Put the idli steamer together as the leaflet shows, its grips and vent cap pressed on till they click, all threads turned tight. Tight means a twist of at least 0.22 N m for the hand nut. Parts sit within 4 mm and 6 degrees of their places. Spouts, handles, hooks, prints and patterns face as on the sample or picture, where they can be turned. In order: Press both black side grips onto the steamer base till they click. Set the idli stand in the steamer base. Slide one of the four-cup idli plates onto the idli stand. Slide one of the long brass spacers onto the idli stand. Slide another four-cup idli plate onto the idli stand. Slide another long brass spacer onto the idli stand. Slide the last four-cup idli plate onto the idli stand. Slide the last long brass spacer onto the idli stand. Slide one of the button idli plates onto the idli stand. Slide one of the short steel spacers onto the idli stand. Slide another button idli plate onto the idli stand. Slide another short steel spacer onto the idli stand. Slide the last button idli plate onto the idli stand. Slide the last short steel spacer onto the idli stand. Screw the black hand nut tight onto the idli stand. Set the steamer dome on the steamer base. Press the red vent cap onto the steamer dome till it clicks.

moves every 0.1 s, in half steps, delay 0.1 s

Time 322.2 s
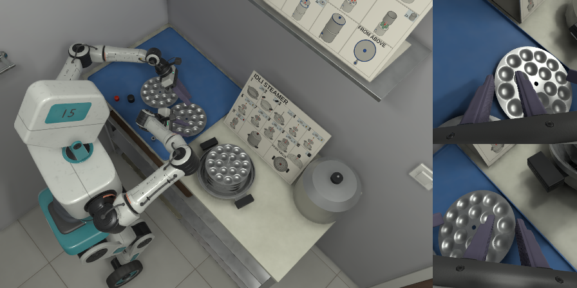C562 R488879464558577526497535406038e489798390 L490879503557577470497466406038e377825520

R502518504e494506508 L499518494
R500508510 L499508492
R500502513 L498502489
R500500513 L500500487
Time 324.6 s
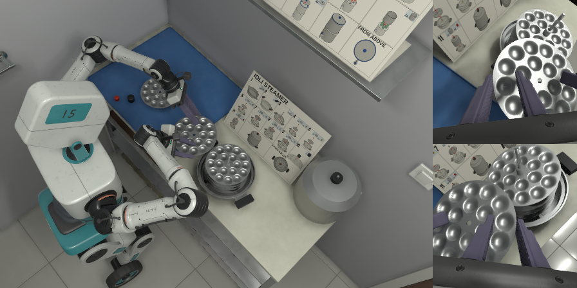C562 R496839417560578519488533406039e494777337 L501839452554578468490468406039e401800508

R513448440504504498500 L511454413494508501500
R510460460 L507466432496506502500
R507474478 L502478451497506500500
R505484494504500498500 L500488467
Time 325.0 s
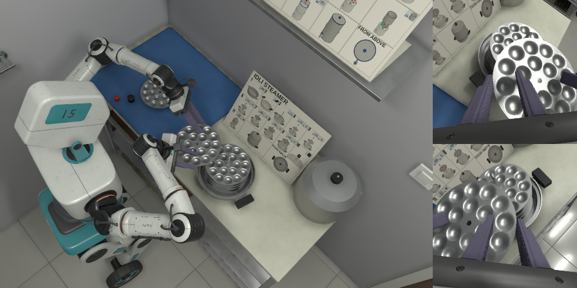C562 R498830404560578518486533407039e492778325 L504830439553578466488468406039e408795501

L497496478
hold
hold
R526496505 L519502479
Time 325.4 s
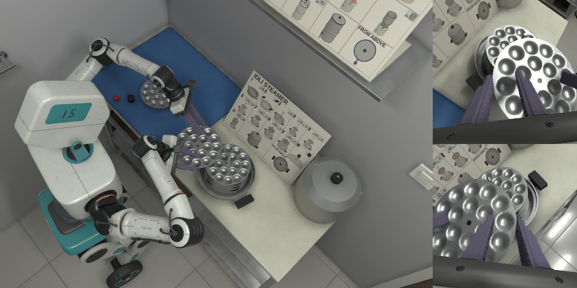C562 R499829402561578517485532407039e492778324 L504829437553577466487467406039e408795501

R551498499 L542502474
R566500495506496499500 L557506471496502502500
R572500495 L561504469497500500500
R574500496504496498500 L563504470497500500500
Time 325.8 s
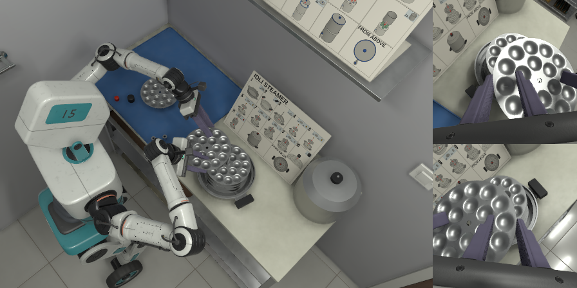C562 R509830400560578518486533407039e493783319 L515830435553578466488467406039e414795496

R574500496504496498500 L564504469
R574498496504496498500 L564504469497500500500
R568498497504496498500e497520475 L559502469
R550500500 L542504472
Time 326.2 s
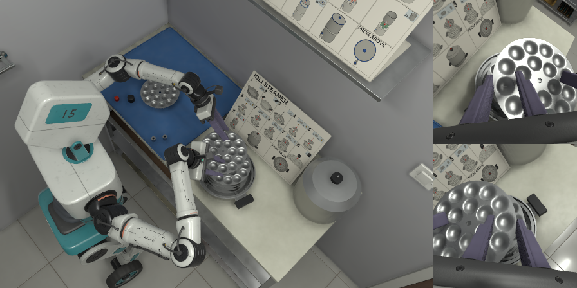C562 R527831397559578519488532406039e494791311 L531830433554578467491467406039e427797480

R532502501 L524506475497502498500
R515506507 L510512480
R506510509 L502516481
R503512510504496498500 L497518480
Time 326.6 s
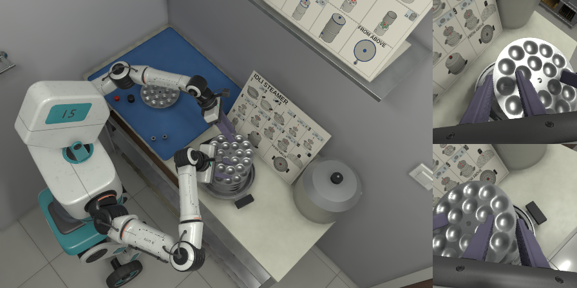C562 R531833396560578519488532406039e494793310 L535832432555577468491467406039e429798476

R501512508 L496516482
R500510510504498498500 L495514481
R500508510 L496512482
R500506510 L496512482
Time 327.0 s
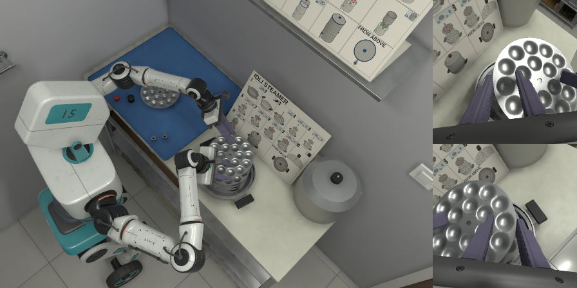C562 R531836396560578520489532406039e494795309 L535835432555577468491467406039e429800478

R501506508 L495510481
L496508482
hold
hold
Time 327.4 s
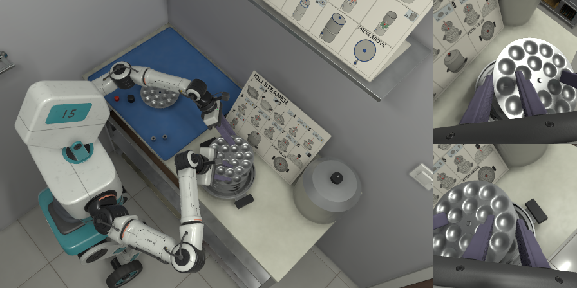C562 R531838397560578520489532406039e494795309 L535837432555577468491467406039e429800478

R501518508 L496522482
R501538508 L496544482
R501546508 L496552482
R500540510 L496546482
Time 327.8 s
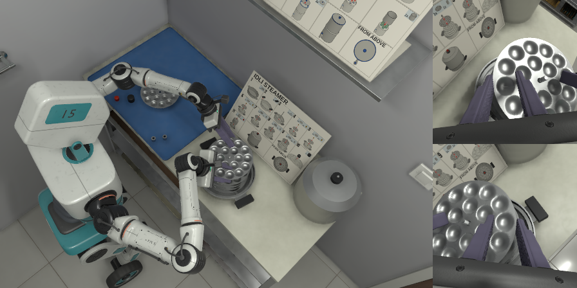C562 R531844396560578520489532406039e495797309 L535843432555577468491467406039e429803479

R500530510 L496534482
R501518508 L496522482
R499506504 L497512488
R500500500 L498506493
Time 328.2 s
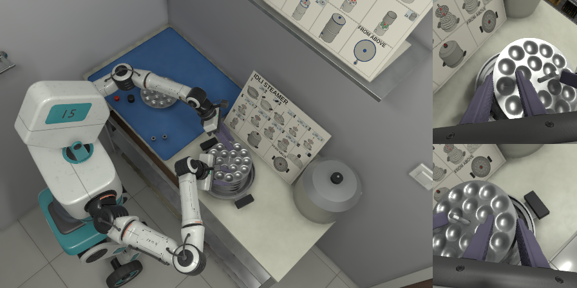C562 R531850396560578520489533406039e496800308 L535850432555577467490467406039e429807481

R501498496 L499502502
R500498493 L498502509
R499498492 L502502514
R497498490 L502500514
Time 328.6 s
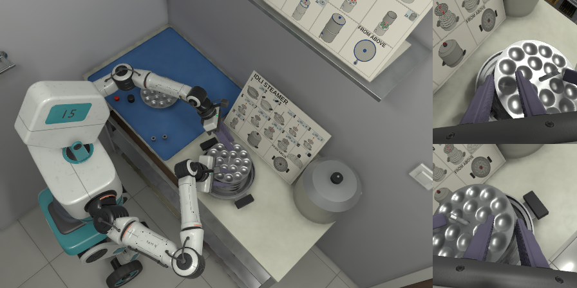C562 R531850395560577521490534407038e495801306 L535850433554577466489466407038e428807482

R499500492 L501498508
hold
L500500500
hold
R500496500 L499496502
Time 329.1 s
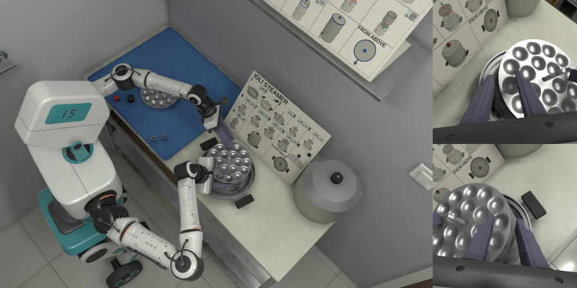C562 R530850394560577522490534407038e494802305 L535850434554577466489466407038e428808482

R498476496e494488495 L500476507
R495456494500500500494e491480496 L502456511
R482456504498494499500 L501458508
R470468523494488498500 L501474506
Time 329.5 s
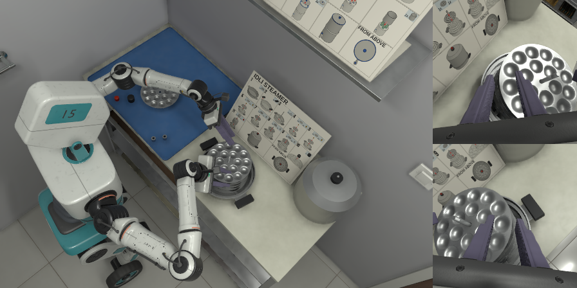C562 R529843393560577522490534407038e493800304 L535844436554577466489466407038e428805481

R454480548491482498500 L502488504
R436488567490476497500
R426494577490472497500e515454572 L500500500
R424500580490472497500e511450578
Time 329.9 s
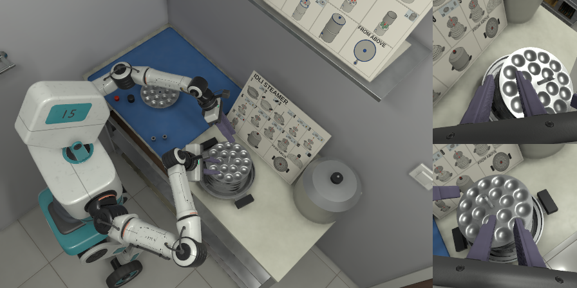C562 R516839407558577526508527404032e496790317 L535841436554577466489466407038e428804481

R424506580490472497500
R425510579490470497500
R426518577490470497500
R427528575490472497500e497478593
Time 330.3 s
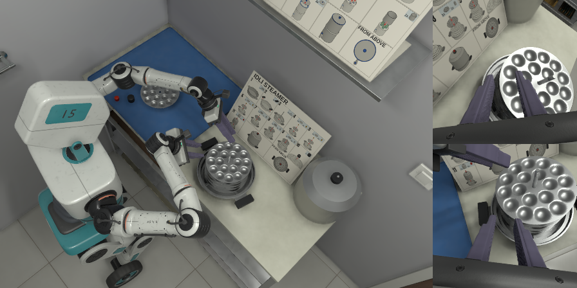C562 R501841422554578531527519406032e497784331 L535841437554577466489466407038e428804481

R429536574490472497500e493482595
R430542572490474497500
R432550569492474497500
R435556566492474497500
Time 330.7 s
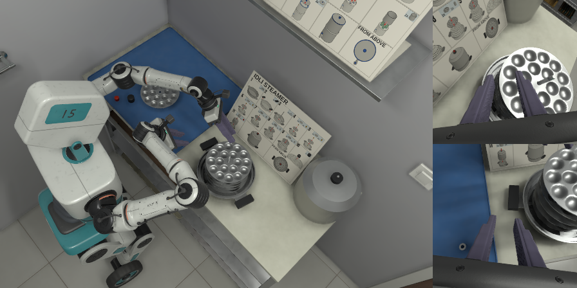C562 R485849439549580535546510412032e496780354 L535841437554577466489466407038e428804481

R440562562491476498500
R442568559491478498500e478522584
R449568554494480498500
R454562548496482499500
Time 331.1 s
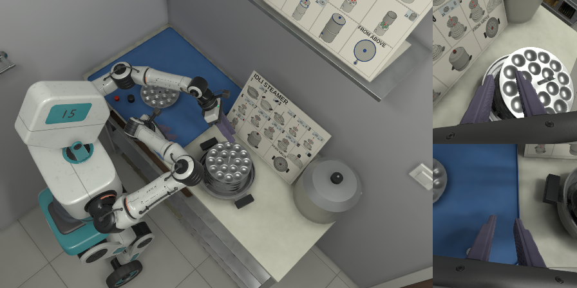C562 R472864452545581538561503421032e492784374 L535841437554577466489466407038e428804481

R465548533496486499500
R477532520498490499500
R489514512500496500500
R498504503
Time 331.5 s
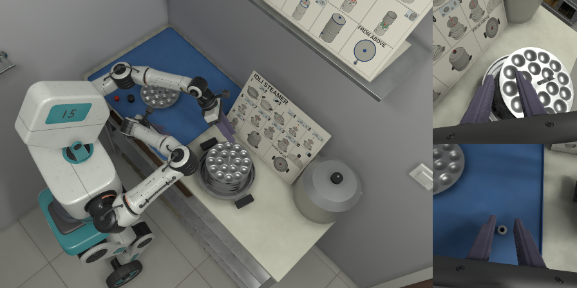C562 R465873459542582539568500427032e488790386 L535841437554577466489466407038e428804481

hold
hold
R501518498
R500534497
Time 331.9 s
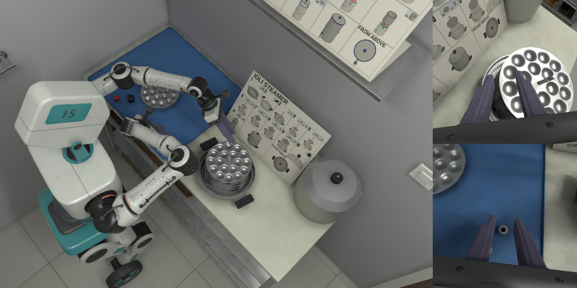C562 R465874459542582539568500427032e488790386 L535841437554577466489466407038e428804481

R500542497
R501540498
R500532500e496512512
R500522500
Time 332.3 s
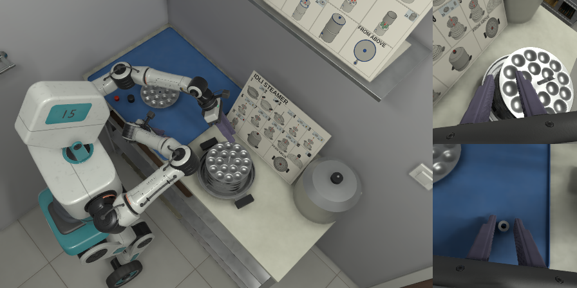C562 R465883459542582539568500427032e489795388 L535841437554577466489466407038e428804481

R500510500
hold
hold
R500500500500500500468
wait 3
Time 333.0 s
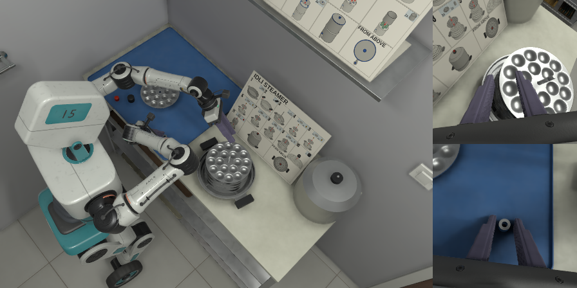C562 R465885459542582539568500427032e489796390 L535841437554577466489466407038e428804481

hold
hold
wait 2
R501474498
R505446496
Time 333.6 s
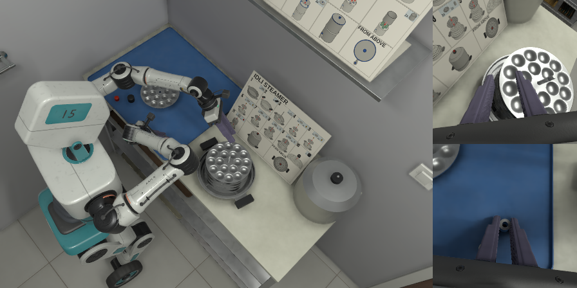C562 R465884459542582539568500427018e489795389 L535841437554577466489466407038e428804481

R519434485
R539436469
R557442455
R567448445e530468402
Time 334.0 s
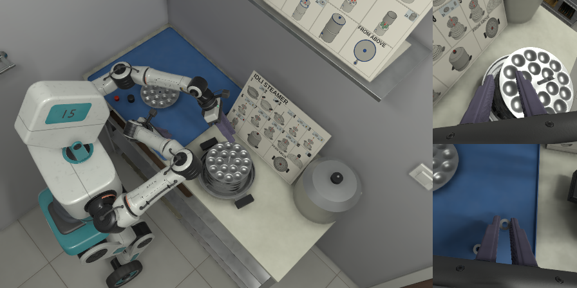C562 R469872455542582540568500427018e492789380 L535841437554577466489466407038e428804481

R569450442
R569450442498500499500
R571452443
R571452443
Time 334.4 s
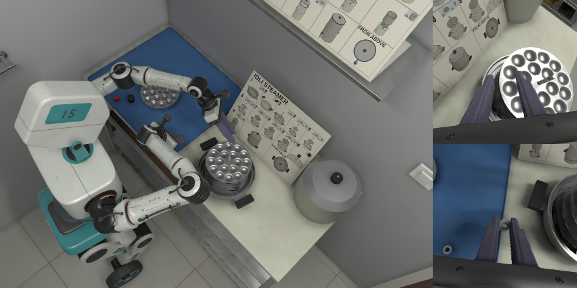C562 R485860443542582540568500427018e498784357 L535841437554577466489466407038e428804481

R569450442
R569450442e494506402
R571452443e489508409
R571452443e489516416
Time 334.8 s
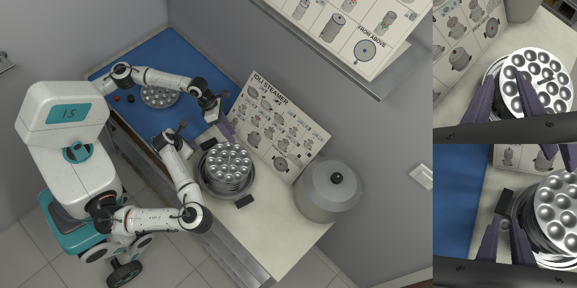C562 R500849430542582540568500427018e499786334 L535841437554577466489466407038e428804481

R569450442e487520425
R569450442e484518435
R564456449e484516448
R557462455
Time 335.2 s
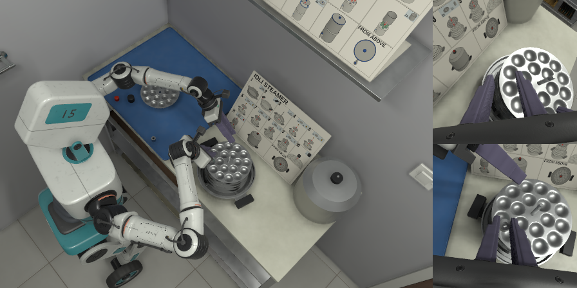C562 R516838417542582539568500427018e496790316 L535841437554577466489466407038e428804481

R541472466
R526482479
R512490491
R504496498
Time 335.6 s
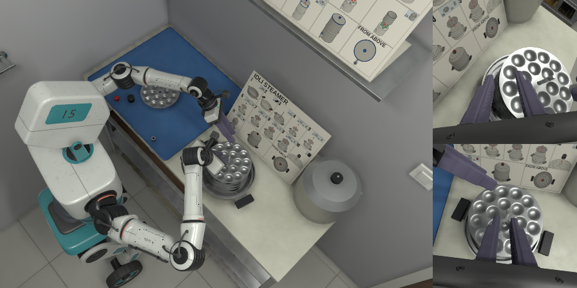C562 R525832409542582539568500427018e494793310 L535841437554577466489466407038e428804481

hold
hold
R510502510
R523504520
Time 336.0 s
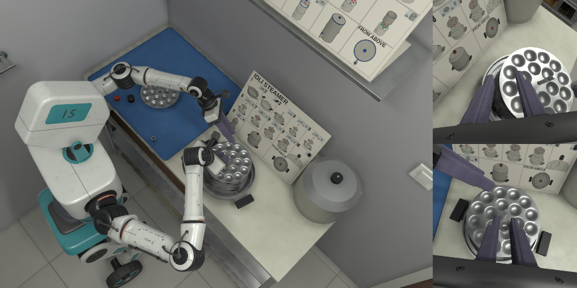C562 R526831410542582539568500427018e494792310 L535841436554577466489466407038e428804481

R528506526
R526504525
R518504516
R511506508
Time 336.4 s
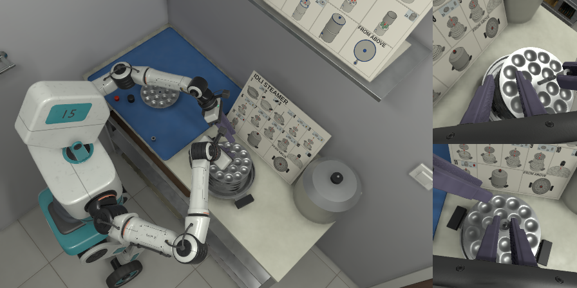C562 R532832415542582539568500427018e496792315 L535841437554577466489466407038e428804481

R505506504
R502508501
R500508500
R500508500
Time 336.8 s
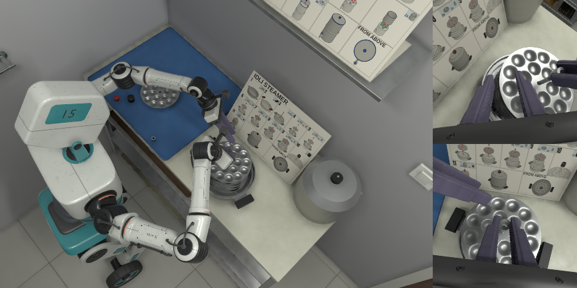C562 R533834415542582539568500427018e496792315 L535841437554577466489466407038e428804481

R500510500
R500510500
hold
hold
